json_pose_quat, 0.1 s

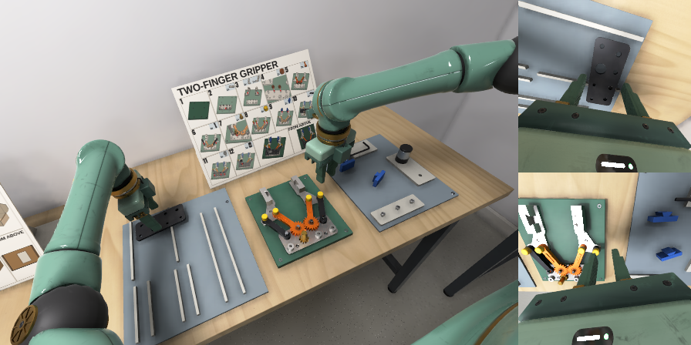R 509 -101 87, 1 0 -100, 22 -97 0, 27. L 624 336 43, 0 -11 -99, 100 0 0, 64. Base. Camera 161 178 556, 67 -20 -72, -39 -92 -10
{"right": {"position": [0.509, -0.101, 0.087], "rotation": [0.001, -0.994, -0.113, -0.006], "gripper": 0.027}, "left": {"position": [0.624, 0.336, 0.043], "rotation": [0.038, 0.706, 0.706, -0.038], "gripper": 0.064}, "base": [0.000, 0.000, 0.000]}

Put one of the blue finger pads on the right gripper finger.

{"right": {"position": [0.524, -0.133, 0.082], "rotation": [0.000, -0.956, -0.294, -0.007]}}
